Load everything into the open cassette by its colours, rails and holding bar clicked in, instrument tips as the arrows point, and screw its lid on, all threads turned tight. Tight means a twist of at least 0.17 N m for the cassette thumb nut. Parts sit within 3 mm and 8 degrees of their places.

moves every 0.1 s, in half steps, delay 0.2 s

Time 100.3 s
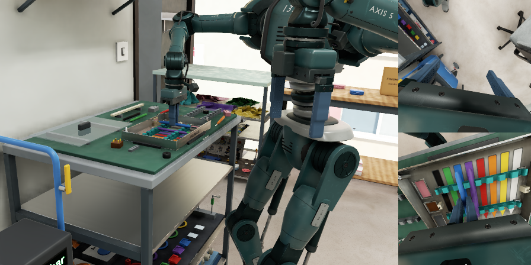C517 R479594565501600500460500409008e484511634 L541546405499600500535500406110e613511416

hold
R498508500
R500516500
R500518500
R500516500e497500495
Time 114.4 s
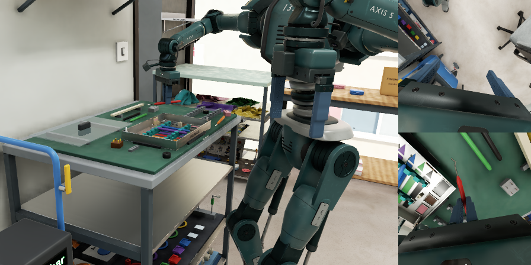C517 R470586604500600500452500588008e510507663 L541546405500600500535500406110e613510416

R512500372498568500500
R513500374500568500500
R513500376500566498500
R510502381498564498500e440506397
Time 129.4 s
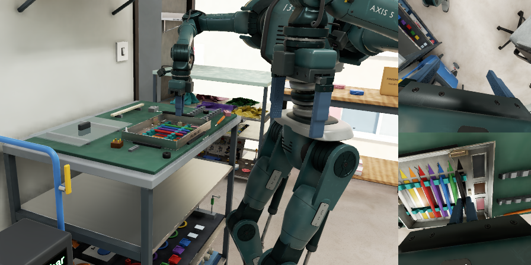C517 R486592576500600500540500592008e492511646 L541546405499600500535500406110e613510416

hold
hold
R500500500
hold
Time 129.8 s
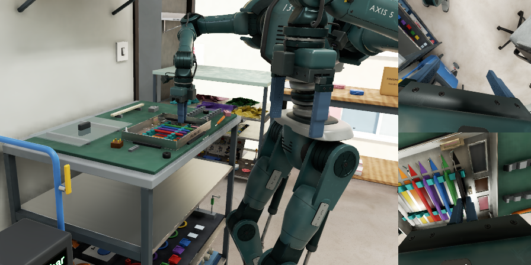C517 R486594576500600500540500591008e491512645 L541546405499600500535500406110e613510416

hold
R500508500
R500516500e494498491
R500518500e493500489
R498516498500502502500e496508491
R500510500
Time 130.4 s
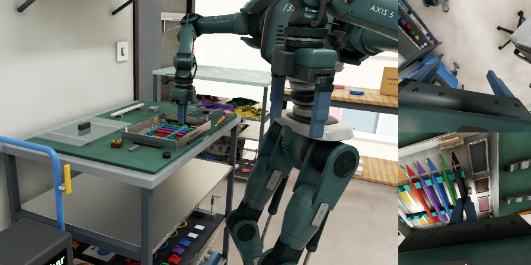C517 R486597576500600500540500591008e490512644 L541546405499600500535500406110e613510416

R500502500500500500500
hold
hold
R500500500500500500510
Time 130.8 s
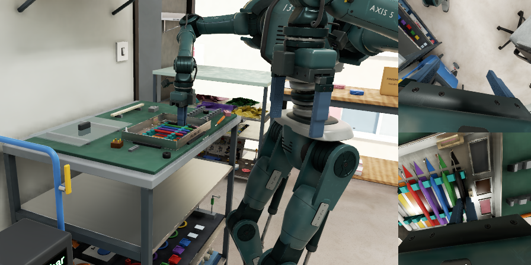C517 R486598576500600500541500591008e490513644 L541546405499600500535500406110e613510416

R500500500500500500506
hold
hold
hold
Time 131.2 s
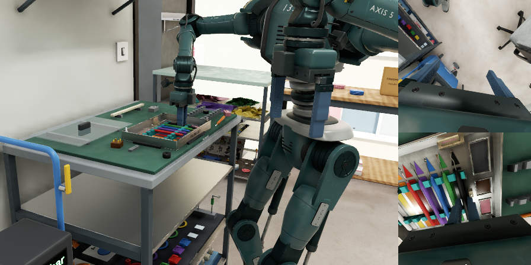C517 R486598576500600500541500591014e490513644 L541546405499600500535500406110e613510416

hold
R500484500
R500466500
R495448497
R492440490500500500524
R473454469500496500500
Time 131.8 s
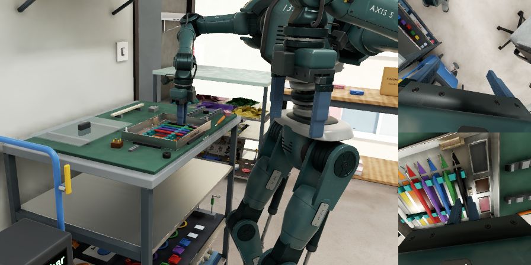C517 R486593576500600500541500591014e491511645 L541546405499600500535500406110e613510416

R453476447500492500500e466488448
R435492429502490500500e454492424
R423498415500490500500e454496412
R418500410500488500500
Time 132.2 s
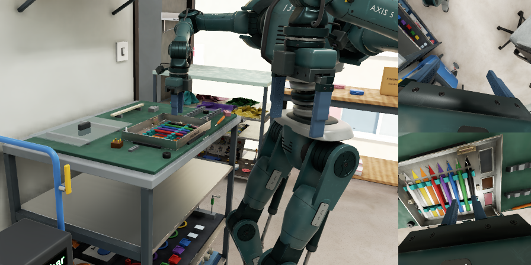C517 R478585568500600500538500593039e485508636 L541545405500600500535500406110e613510416

R418500410500488500500
R418500410498488500500
R418500410498488502500
R419500412498488502500
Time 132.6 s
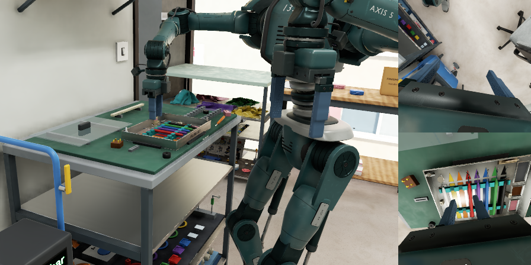C517 R461585549500600501529499596038e477509615 L541546405499600500535500406110e613510416

R423504415500490500500
R435514431500492500500
R454526449500492502500
R471532472
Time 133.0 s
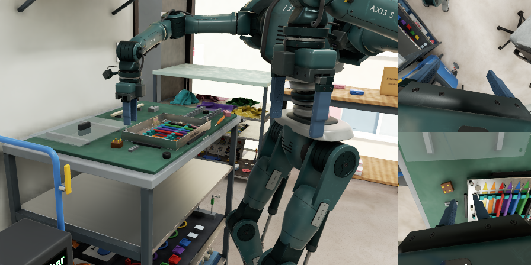C517 R442586529501600501521499598038e476513593 L541546405499600500535500406110e613510416

R487532489
R496522499
hold
R498502502
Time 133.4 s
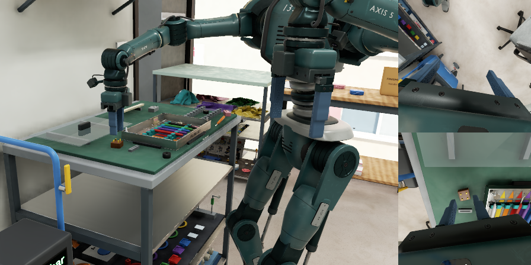C517 R438591525500600501519499598038e477517585 L541546405499600500535500406110e613510416

hold
hold
hold
hold
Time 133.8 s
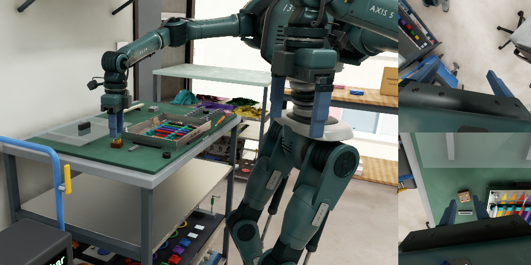C517 R438592525499600501519499598038e477517586 L541546405499600500535500406110e613510416

R502510500498500500500
R502522500
R500528500
R500526500
R500524500
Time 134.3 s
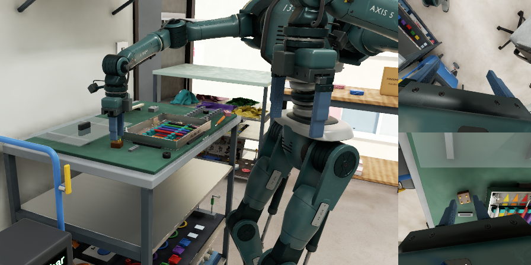C517 R438595525499600500519500598038e477519585 L541546405499600500535500406110e613510416

R498520500
R498512500
hold
hold
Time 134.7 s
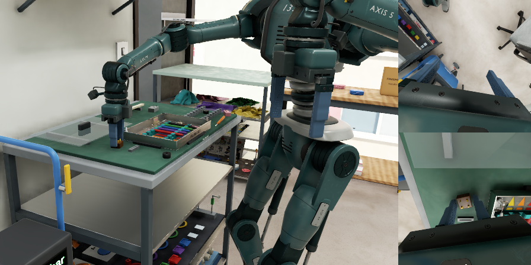C517 R438600525499600500519500598038e478522584 L541546405499600500535500406110e613510416

R502500500500500500461
hold
hold
hold
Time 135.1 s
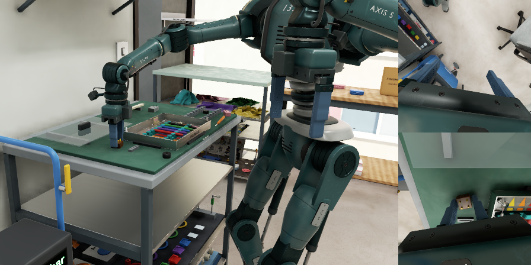C517 R438600525499600500519500598030e478522584 L541546405499600500535500406110e613510416

hold
hold
R500482500
R500462500
R502440502500498500500
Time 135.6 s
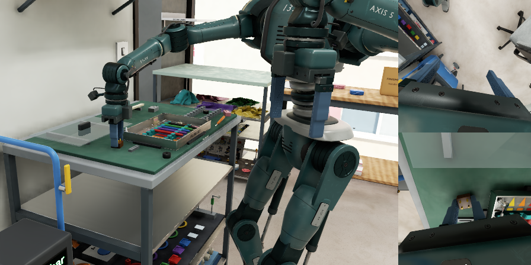C517 R438599525499600500519500598029e478521585 L541546405499600500535500406110e613510416

R506430509500494500500
R524446532500482500500
R541472556500466500500
R557490581500452500500e496474601
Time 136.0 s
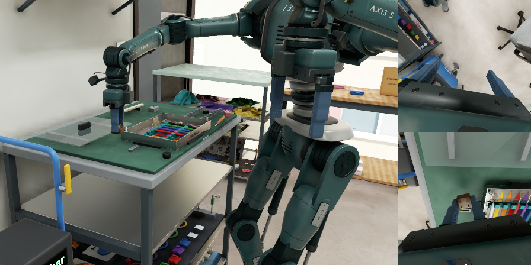C517 R441586528499600500513500599029e476514592 L541546405499600500535500406110e613510416

R567496598500442498500
R575502604502438498500
R577502606502438498500
R577502606502438500500
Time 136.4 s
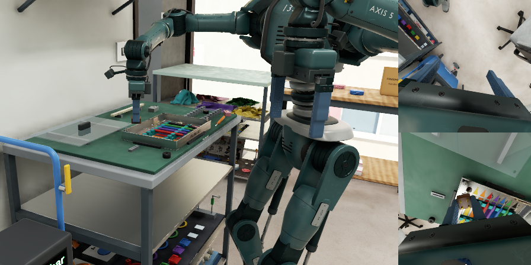C517 R455585547499600499473501596029e477509616 L541546405499600500535500406110e613511416

R575500604502438500500
R575502604502436498500
R575502604502438498500
R571504599502442500500e568494593
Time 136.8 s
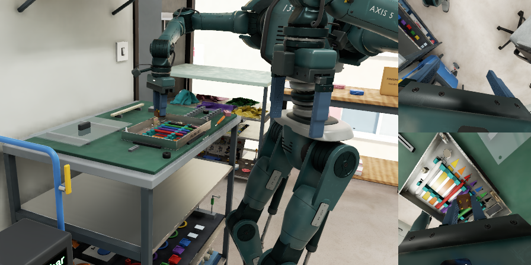C517 R474585572500600499428500570029e487508639 L541546405499600500535500406110e613511416

R563508588502448500500
R545528562500462500500
R524548536500478498500
R510550516
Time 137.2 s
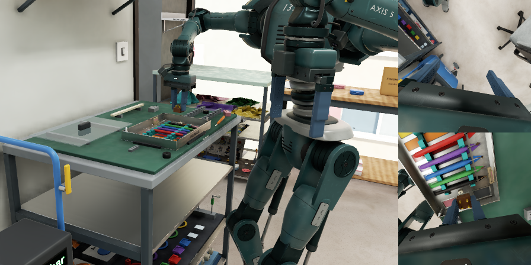C517 R486589588500600499410500543029e501508656 L541545405499600500535500406110e613510416

R503540503502498500500
R500524500
hold
hold
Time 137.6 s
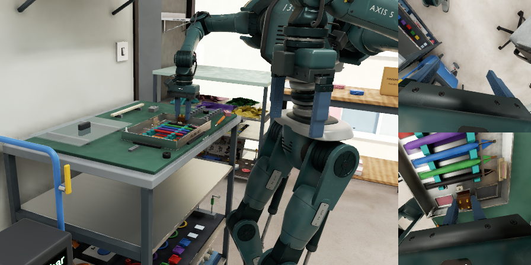C517 R486596589500600500409500541029e500511656 L541546405499600500535500406110e613510416

R500500498
hold
R500500500
hold
hold
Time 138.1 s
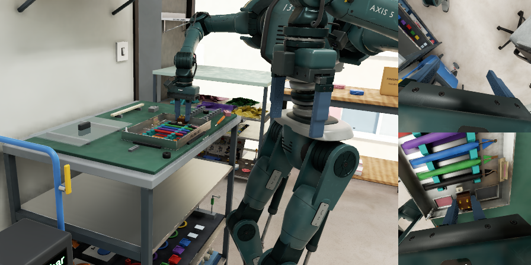C517 R486596589500600500409500541029e500511656 L541546405499600500535500406110e613510416

hold
R500506500498500500500
R500512498
R500514500
R500512500
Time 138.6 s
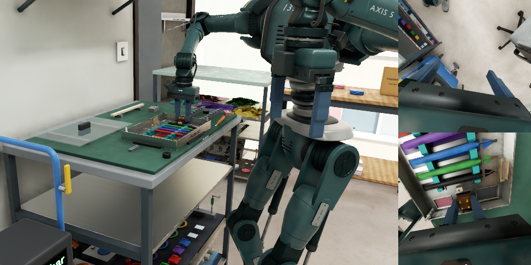C517 R486598589500600499409500541029e500511656 L541546405499600500535500406110e613510416

hold
R500502500
hold
hold
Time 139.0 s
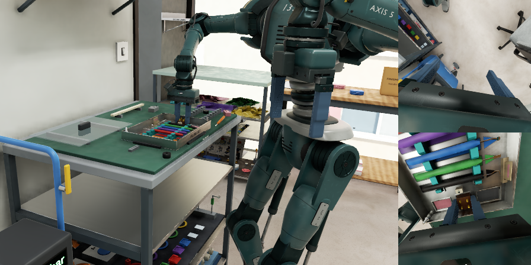C517 R486599589500600499409500541029e500512655 L541546405499600500535500406110e613510416

R500500500500500500510
R500500500500500500508
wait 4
R500482500
R498462500
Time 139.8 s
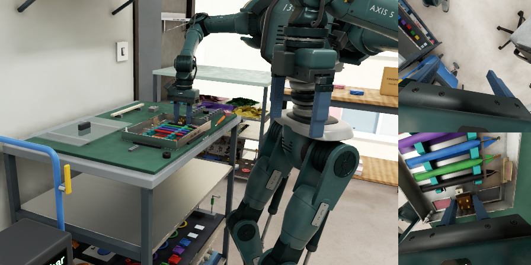C517 R486599589500600499409500541037e500512655 L541546405499600500535500406110e613510416

R497444505500504500500
R492436512500510500520
R475452536500530500500
R459478563500552500500
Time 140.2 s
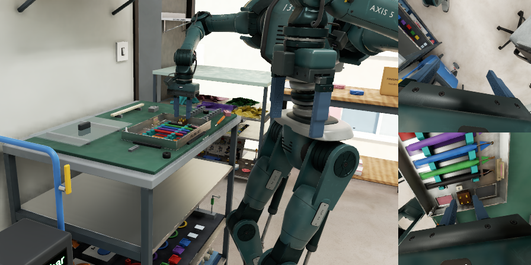C517 R486590589500600499410500543037e504509659 L541546405499600500535500406110e613510416

R442494587500572498500
R432498599500582498500
R429500604502588500500
R428500607502590500500
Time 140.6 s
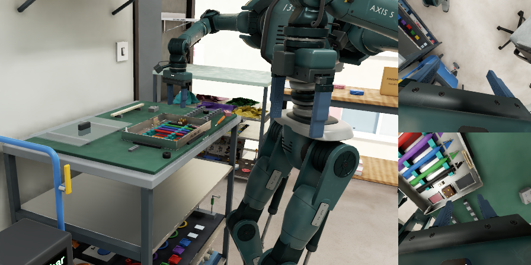C517 R476585604500600498435501576057e515508666 L541546405499600500535500406110e613510416

R430502606502588500500
R431502602502584500500
R442512587502572502500
R455522565500554502500
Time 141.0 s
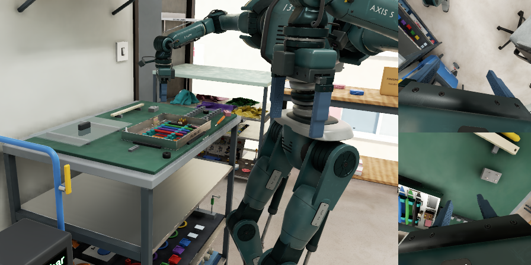C517 R459585630501600499504501600057e519508668 L541546405499600500535500406110e613510416

R473530537500532502500
R489532515502512500500
R498522502502502500500
hold
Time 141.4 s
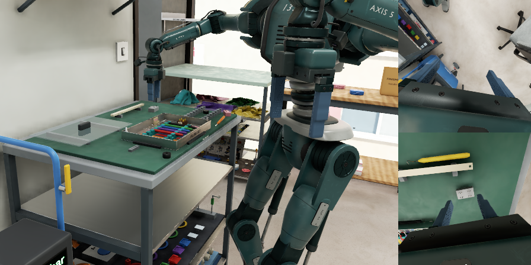C517 R453590639500600499531501595057e517509667 L541546405499600500535500406110e613510416

R502502500
hold
hold
hold
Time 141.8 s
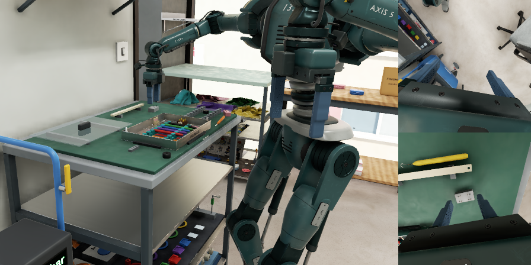C517 R453592639500600500531500595057e516509667 L541546405499600500535500406110e613510416

hold
R500510500
R500520500498502500500
R500526500
R500526500
R500524500
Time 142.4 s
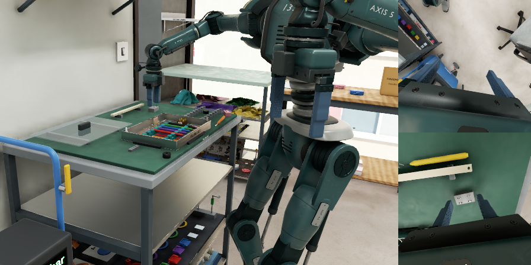C517 R453597640500600499532501595057e515509666 L541546405499600500535500406110e613510416

R500518500
R500510500
R500504500
hold
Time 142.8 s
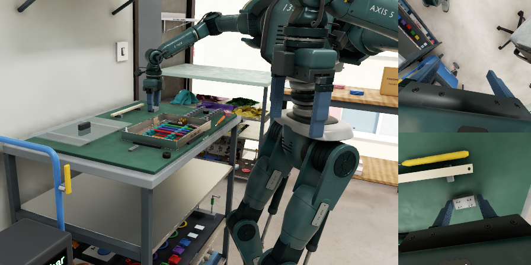C517 R453600640500600499532501595057e514510666 L541546405499600500535500406110e613510416

R500500500500500500460
R500500500500500500460
R500500500500500500460
R500500500500500500460
R500500500500500500490
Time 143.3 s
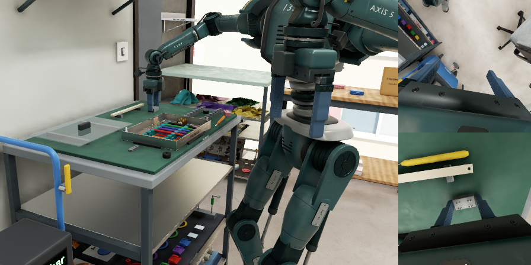C517 R453600640500600499532501595047e514510666 L541546405499600500535500406110e613510416

R500500500500500500490
R500500500500500500490
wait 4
R500484500
R500464500
R502442498500498500500
R504430491500492500500
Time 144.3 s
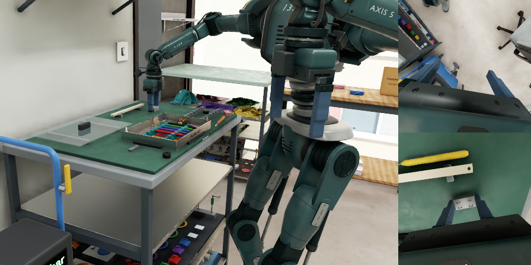C517 R453598640500600499532501595047e515510666 L541546405499600500535500406110e613510416

R513444468500470500500
R526470441500444500500
R540490415500420500500
R548498395500404500500
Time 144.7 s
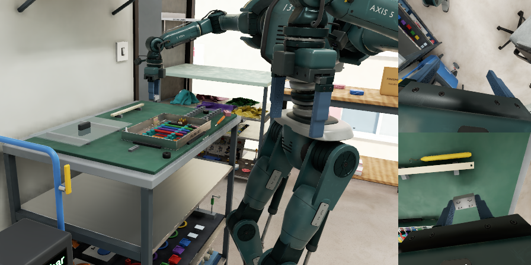C517 R456585633499600499510501600047e518508668 L541546405499600500535500406110e613510416

R553500388500396500500
R553500388500394500500
R548504395500402500500e450500470
R542510406500414500500
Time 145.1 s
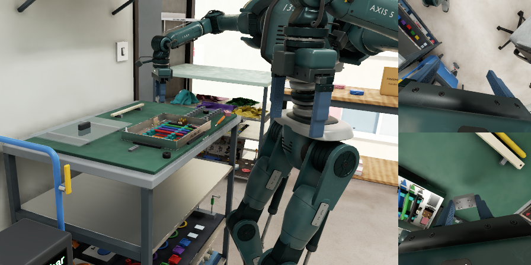C517 R465585612500600499447500585047e513509665 L541546405499600500535500406110e613510416

R530528434500438500500
R519548465500466498500
R507548486500486498500
R502538498
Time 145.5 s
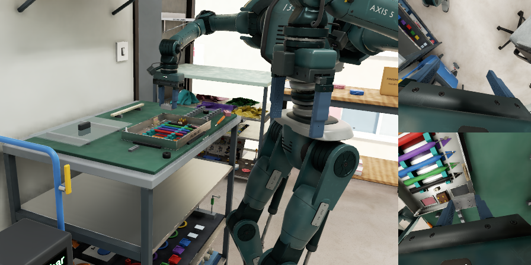C517 R473589595500600500410500544047e503511658 L541546405499600500535500406110e613510416

R500522500
hold
hold
R500500500
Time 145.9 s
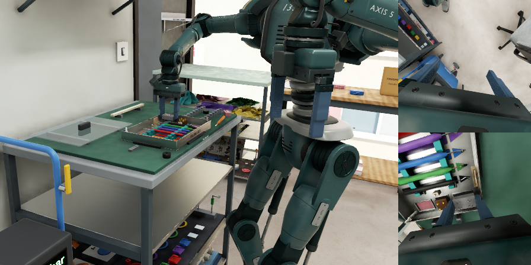C517 R473596594500600500409500540047e502512657 L541546405499600500535500406110e613510416

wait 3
R500504500498500500500
R500510500496500501500
R500514500
R500514500
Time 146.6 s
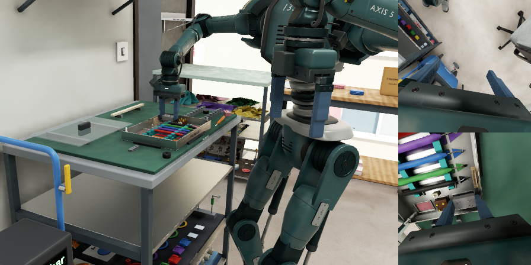C517 R473597594500600499409501541047e502513657 L541546405499600500535500406110e613510416

R500510500
hold
hold
R500500500500500502510
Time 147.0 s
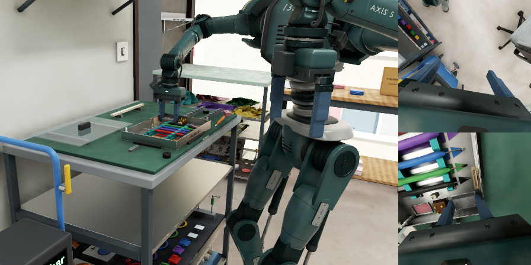C517 R473599594500600498409501541047e502513657 L541546405499600500535500406110e613510416

R500500500500500502506
hold
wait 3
R500484500
R498464500
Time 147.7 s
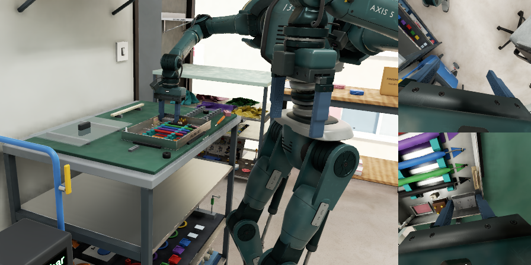C517 R473599594499600498409500541053e502513657 L541546405499600500535500406110e613510416

R497442505
R490434512500500500460
R477450536500500500460
R461476562500500500460
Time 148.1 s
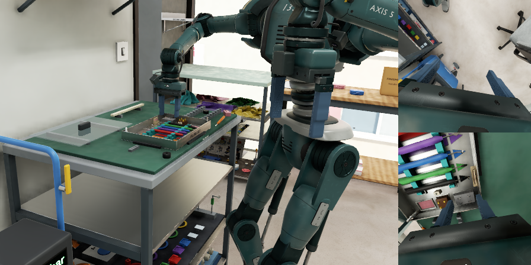C517 R473590595499600498409500541052e505510660 L541546405499600500535500406110e613510416

R444492588502500500461
R435500601
R432502608
R432500608
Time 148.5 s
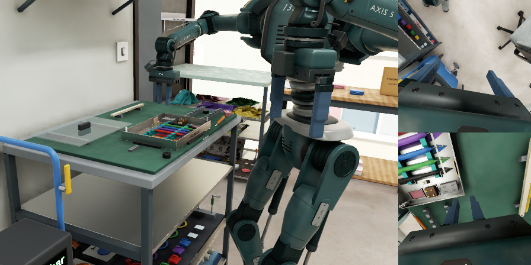C517 R462585613500600499409500541012e512509664 L541546405499600500535500406110e613510416

R432500608
R432500606
R434500605502500500500
R435502601e470498484
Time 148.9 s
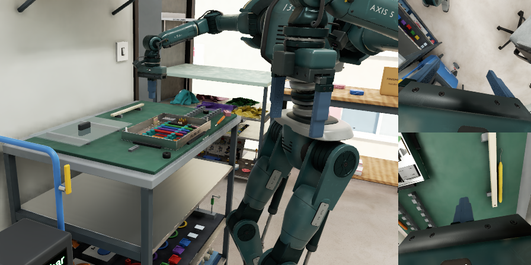C517 R449585633500600498409500541000e513509665 L541546405499600500535500406110e613510416

R447514582
R460526560
R479536533
R492536512
